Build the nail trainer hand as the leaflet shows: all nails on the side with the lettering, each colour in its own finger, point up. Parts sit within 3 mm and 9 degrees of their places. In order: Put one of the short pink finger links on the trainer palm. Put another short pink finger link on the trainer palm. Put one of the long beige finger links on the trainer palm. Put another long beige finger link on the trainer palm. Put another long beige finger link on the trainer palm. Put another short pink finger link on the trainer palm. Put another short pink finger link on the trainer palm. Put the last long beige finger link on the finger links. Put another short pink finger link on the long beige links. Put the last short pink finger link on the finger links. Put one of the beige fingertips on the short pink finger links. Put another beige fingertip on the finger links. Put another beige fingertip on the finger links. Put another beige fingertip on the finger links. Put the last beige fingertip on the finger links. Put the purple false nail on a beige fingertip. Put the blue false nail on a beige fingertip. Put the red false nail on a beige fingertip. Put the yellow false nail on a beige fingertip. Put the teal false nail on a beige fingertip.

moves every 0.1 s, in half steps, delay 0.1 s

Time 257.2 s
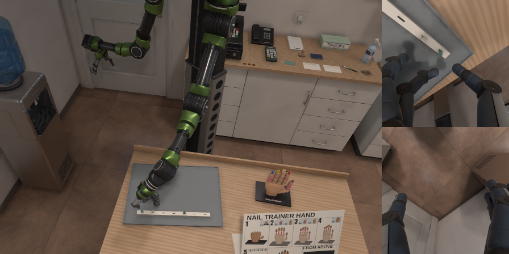C545 R371802687500600500427500432126t500425646i512574647m488574647e441738652 L464803426479598500422484439045t500520646i512434647m488482646e521724512

hold
hold
L504498501
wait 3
L502500501
R502510501e498510499 L502510501e498506496
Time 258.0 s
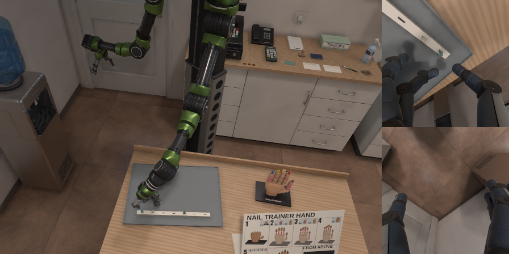C545 R370802687500600500427500432126t500425646i512574647m488574647e440738652 L464803426479598500422484439045t500520646i512434647m488482646e522724512

R502524501e498526499 L502524501e498522496
R503540499e498542499 L502538501e498538496
R502542501e498546499 L502542501e499544497
R502532501e498536499 L502532501e499534497
R502516501
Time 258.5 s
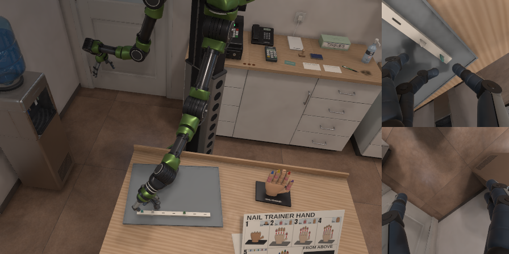C545 R371808687500600500427500432126t500425646i512574647m488574647e440744652 L464810426479598500422484439045t500520646i512434647m488482646e521729512

hold
hold
L503502502
L502508501
L501516503
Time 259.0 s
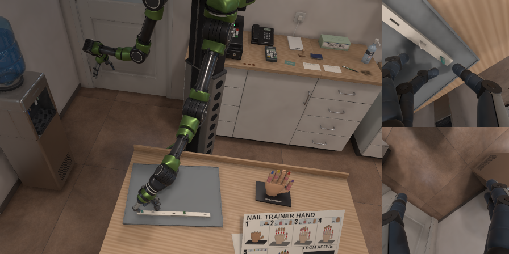C545 R371810687500600500427500432126t500425646i512574647m488574647e441746652 L464812426479598500422484439045t500520646i512434647m488482646e522732512

L501524503
L501530503
L503530502
L503522502
L503516502
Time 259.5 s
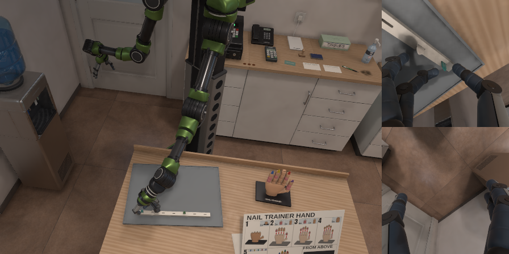C545 R371810687500600500427500432126t500425646i512574647m488574647e441746652 L464817426480598500422484439045t500520646i512434647m488482646e520730509

hold
hold
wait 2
Lt500496501m500504500
hold
Lt500496500m500504500
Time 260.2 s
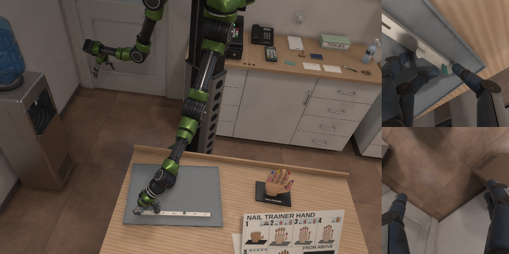C545 R371810687500600500427500432126t500425646i512574647m488574647e441746652 L464819426479598500422484439042t500519646i512434647m488484646e520729508

Lt500494499m500505499
Lt500494499m500505499
Lt500494499m500505499
Lt500494499m500505499
Lt500495499m500505499
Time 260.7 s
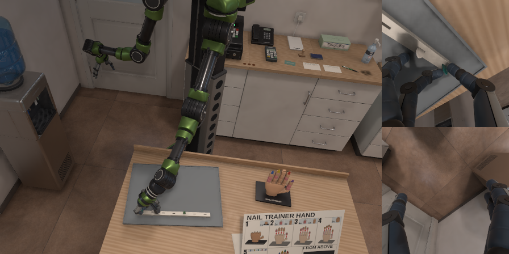C545 R371810687500600500427500432126t500425646i512574647m488574647e441746652 L464819426479598500422484439031t500510645i512434647m488491645e520729508

Lm500504499
hold
Lm500503499
Lt500498499m500504499
Lm500505498
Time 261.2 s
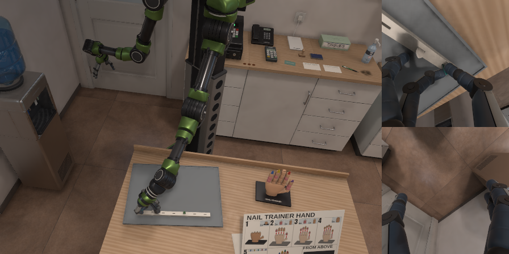C545 R371810687500600500427500432126t500425646i512574647m488574647e441746652 L464819426479598500422484439025t500507645i512434647m488495645e520729508

R502498501 Lt500497498m500505498
R502488501e497490501 L502488501t500496498e498486496
R502472501e497474501 L502472501e498472496
R502458501e497458501 L503456502t500497499e498456496
R502456501e498454499 L503454502e498452496
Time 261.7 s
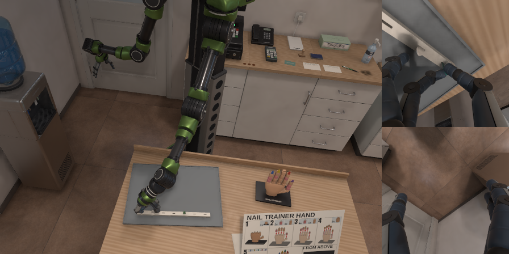C545 R370807687500600500427500432126t500425646i512574647m488574647e441744652 L464816426480598500422484439024t500506644i512434647m488496644e520727508

R502466501e498464499 L503464502e498460496
hold
hold
hold
hold
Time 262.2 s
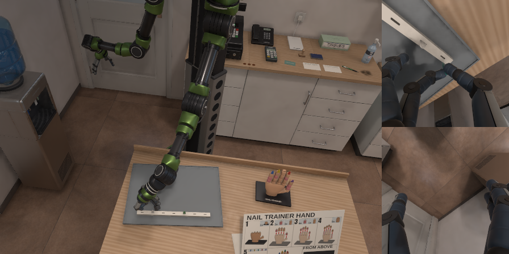C545 R370802687500600500427500432126t500425646i512574647m488574647e440738652 L464811426479598500422484439024t500506644i512434647m488496644e520720508

hold
hold
L502494504
L501488503
L502480501
L503472499
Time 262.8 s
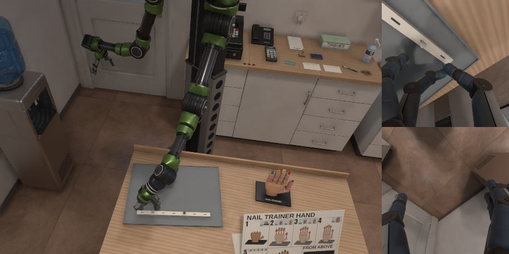C545 R370802687500600500427500432126t500425646i512574647m488574647e440738652 L464811426479598500422484439024t500506644i512434647m488496644e520721509

L508470503
L515470506
L527470507
L545468509501502498500
L562462512
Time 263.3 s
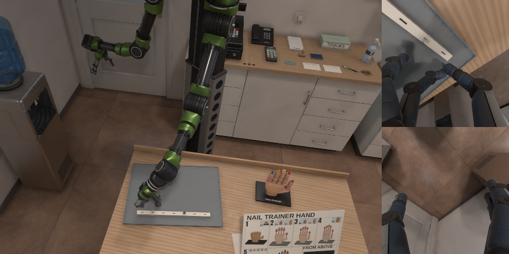C545 R370802687500600500427500432126t500425646i512574647m488574647e440738652 L466805427480598500422484439024t500506644i512434647m488496644e523725513

L586452516502502497500
L607444518502502497500
L629440521502504497500
L645438525503504495500
L660438528503504495500
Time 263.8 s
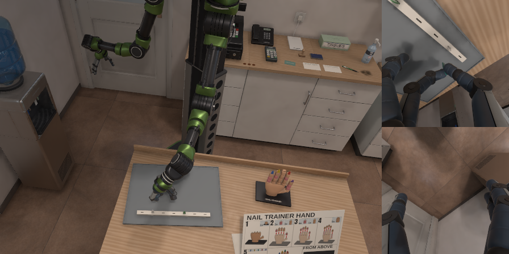C545 R370802687500600500427500432126t500425646i512574647m488574647e440738652 L485794430481598501421486440024t500506644i512434647m488496644e532732523

L669438530505504493500
L675438531505504493500
L678438531505506493500
L678438531502506494500
L678438531503506492500
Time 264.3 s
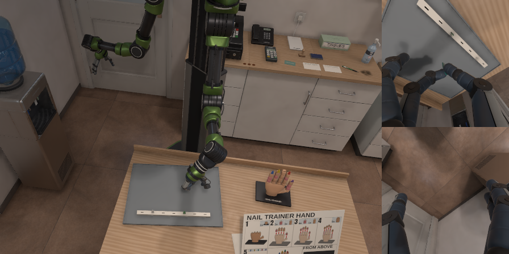C545 R370802687500600500427500432126t500425646i512574647m488574647e440738652 L521781437485599504419490442024t500506644i512434647m488496644e543737531

L678442531
L678444528505504493500
L679454529505504493500
L679462529503506492500
L679474529503506492500
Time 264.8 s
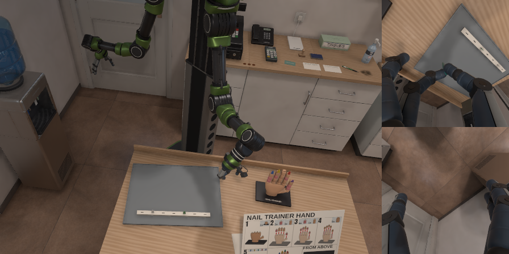C545 R370802687500600500427500432126t500425646i512574647m488574647e440738652 L559769444490599505417494445024t500506644i512434647m488496644e554736530

L678484531503506492500
L676490530
L672494529502504494500
L660498525502504494500
L645498522500504493500
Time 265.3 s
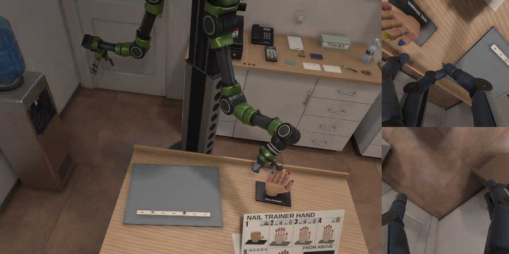C545 R371802687500600500427500432126t500425646i512574647m488574647e440738652 L598765451494600507415498448024t500506644i512434647m488496644e569730525

L623498519500502493500
L602498517
L577498515501500496500
L558498511
L538502509499502497500
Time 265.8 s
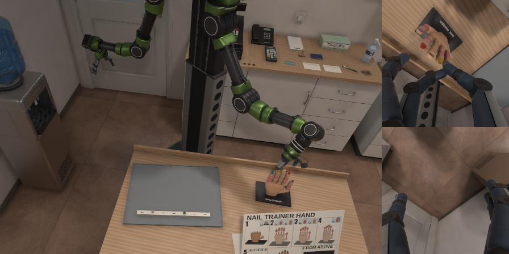C545 R371801687500600500427500432126t500425646i512574647m488574647e440738652 L624765455497600508414502449024t500506644i512434647m488496644e582723522

L522506508
L508512506501502498500
L501514506
L499512504
hold
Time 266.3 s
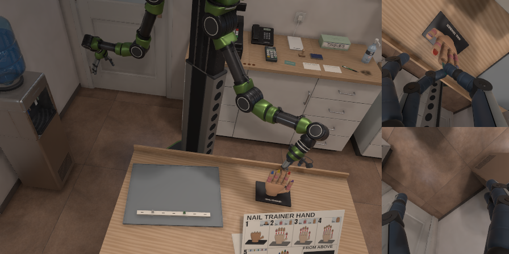C545 R371801687500600500427500432126t500425646i512574647m488574647e440738652 L629767456499600508414503450024t500506644i512434647m488496644e585722521

L499502504
hold
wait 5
L499498504
hold
hold
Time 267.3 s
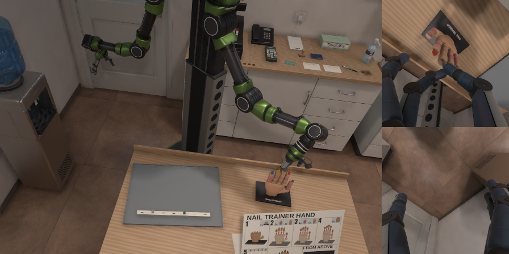C545 R371801687500600500427500432126t500425646i512574647m488574647e440738652 L629768457499600508413503450024t500506644i512434647m488496644e584722522

hold
L502504501502500501500
L503508499503502499500
L503510499
L502508501
L502506504
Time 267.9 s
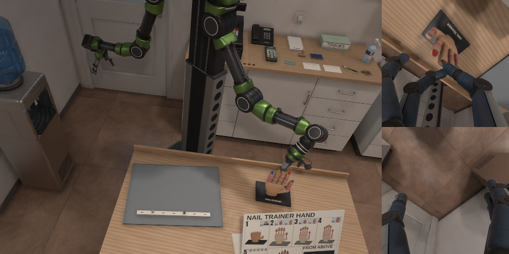C545 R371801687500600500427500432126t500425646i512574647m488574647e440738652 L629769457499600510413504451024t500506644i512434647m488496644e585722521

L503504507
L502504508
L501504506
L501506503
L499506502
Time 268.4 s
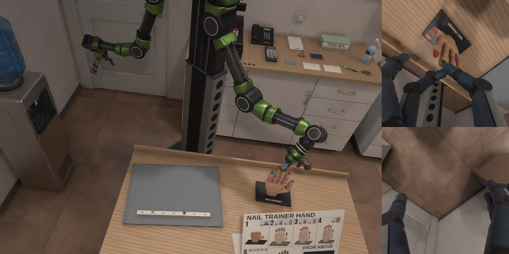C545 R371801687500600500427500432126t500425646i512574647m488574647e440738652 L629771457499600510413504451024t500506644i512434647m488496644e584722522

L499504502
L498504503
L499504502499500504500
L501502503499500509500
L505500503499500516500
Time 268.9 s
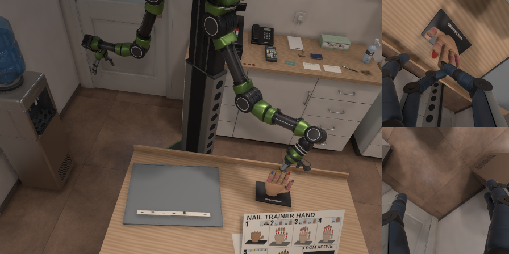C545 R371801687500600500427500432126t500425646i512574647m488574647e440738652 L629772457499600510413504451024t500506644i512434647m488496644e584722522

L509500504497500522500
L510500502496500524500
L510500502497500522500
L506500502497500515500
L503498502498500510500
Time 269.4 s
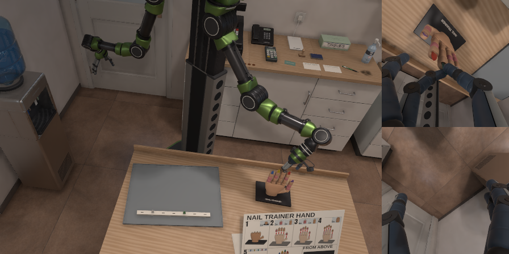C545 R371801687500600500427500432126t500425646i512574647m488574647e440738652 L630773457484598508414490451024t500506644i512434647m488496644e590717520

hold
L501498503
hold
hold
hold
Lt500501500m500495502
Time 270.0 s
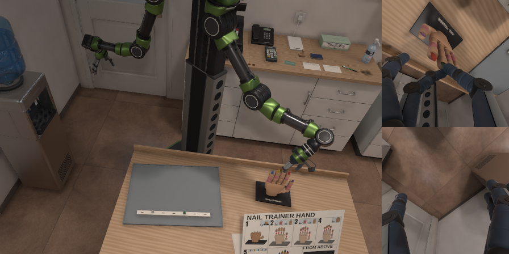C545 R371801687500600500427500432126t500425646i512574647m488574647e440738652 L630773457480598507414485451024t500506644i512434647m488496644e592715520

Lt500501501m500496500
hold
Lm500497500
Lm500495501
Lm500495501
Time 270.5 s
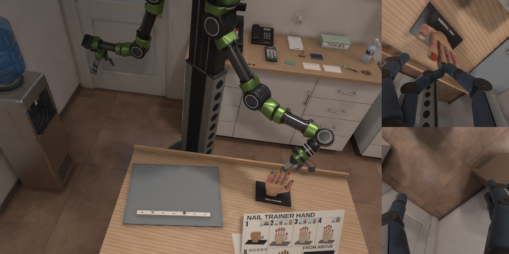C545 R371801687500600500427500432126t500425646i512574647m488574647e440738652 L630773457480598507414485451027t500507645i512434647m488491645e592715520

Lt500499499m500495501
Lm500495501
Lm500495501
hold
hold
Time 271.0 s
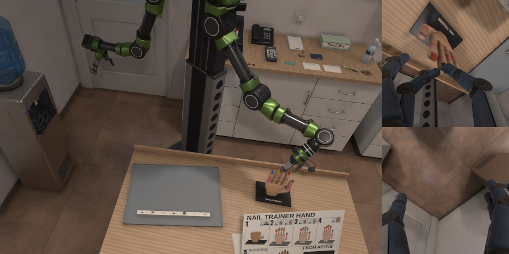C545 R371801687500600500427500432126t500425646i512574647m488574647e440738652 L630773457480598507414485451030t500506644i512434647m488483646e592716520

Lt500504500
hold
Lt500505500
Lt500505501
Lt500506501
Lt500506501
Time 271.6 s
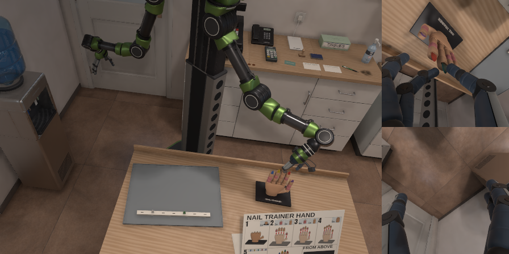C545 R371801687500600500427500432126t500425646i512574647m488574647e440738652 L630773457480598507414485451036t500511644i512434647m488483647e592716520

Lt500506501
Lt500506501
hold
hold
hold
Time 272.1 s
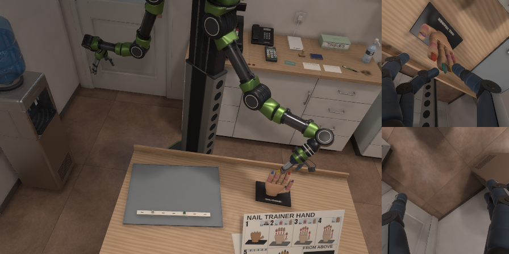C545 R371801687500600500427500432126t500425646i512574647m488574647e440738652 L630773457480598507414485451045t500520646i512434647m488483647e592716520

L502490501t500515500i500531500m500483500
L504478498498498499500t500523500i500523500m500475500
L502458494495494497500m500477500
L495440489495488494500t500512499
L468416490495480489500
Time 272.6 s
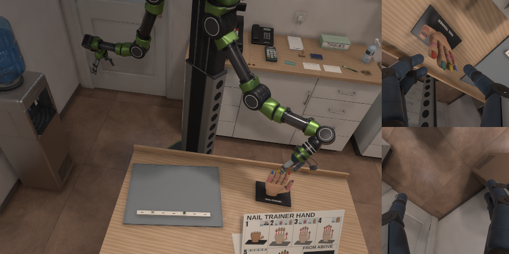C545 R371801687500600500427500432126t500425646i512574647m488574647e440738652 L630768456481598505415486449065t500541646i512457647m488460647e592716520

L439396494497470483500t500502500m500498500
L413386499498464479500
L404390502499462477500
L416410502499466480500
L436434502501472484500
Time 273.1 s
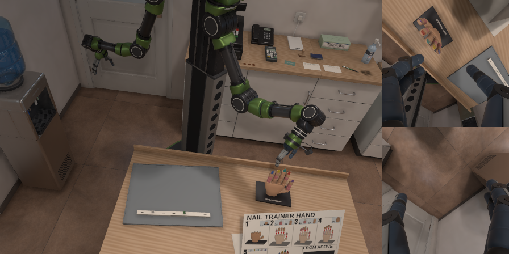C545 R371802687500600500427500432126t500425646i512574647m488574647e440738652 L616746454495600500428496431070t500544646i512457647m488457647e580725524

L466464501
L487484501
L500496500500498500500
hold
hold
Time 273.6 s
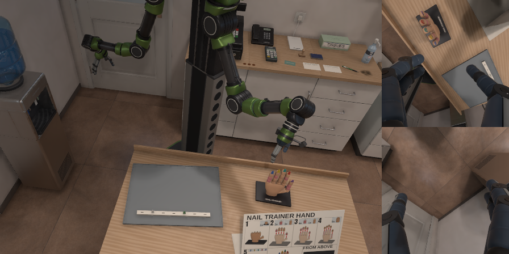C545 R371801687500600500427500432126t500425646i512574647m488574647e440738652 L610740454500600500435500424070t500544646i512457647m488457647e575728525

hold
hold
hold
hold
hold
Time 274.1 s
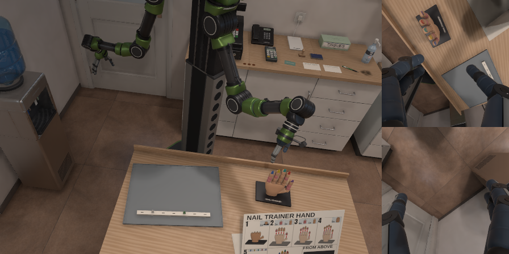C545 R370802687500600500427500432126t500425646i512574647m488574647e440738652 L610740454500600500435500424070t500544646i512457647m488457647e575728525

hold
hold
hold
R502500501
hold
